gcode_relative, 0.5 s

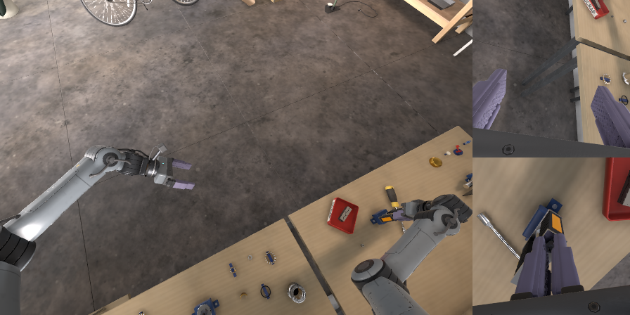R 288 -673 150, 0 0 -100, 38 92 0, 9. L 462 171 261, -4 -80 -59, -89 -24 38, 94. Base. Camera 219 -2 972, 40 -2 -92, -4 -100 0

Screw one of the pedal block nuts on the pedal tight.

T1 G91 G1 X0.3 Y-0.2 Z-0.3 A-0.1 B0.1 C-60.1 S0.1
